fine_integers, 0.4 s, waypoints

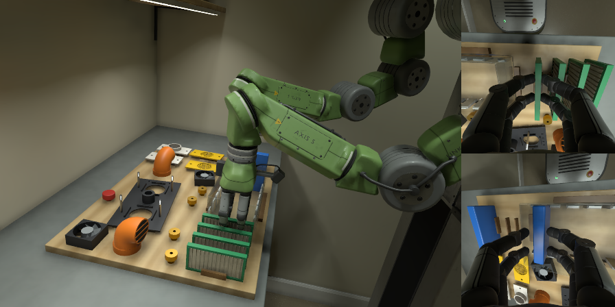R 414 -89 95, -5 -29 -95, 0 96 -29, 27, tips 18 -21 146, 18 22 146, -18 22 146, -18 -24 146. L 405 164 79, 0 0 -100, 2 100 0, 5, tips 18 10 146, 18 -11 146, -18 -11 146, -18 10 146. Base. Camera 352 730 473, 12 -91 -39, -98 -17 10
41422,-8853,9527,-127,-30567,4597,2707,1846,-2129,14568,1842,2178,14646,-1842,2248,14626,-1842,-2386,14598,40518,16398,7922,-277,-31381,77,481,1843,1006,14604,1842,-1075,14576,-1842,-1069,14610,-1842,1015,14596,0,0,0

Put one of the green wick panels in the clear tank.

42345,-12488,11810,-238,-30951,2388,2899,1846,-2229,14668,1842,2278,14646,-1842,2259,14613,-1842,-2307,14639,40404,14311,14272,-276,-31494,85,0,1842,-68,14085,1842,428,13871,-1842,524,13889,-1842,-572,13881,6,-5,0
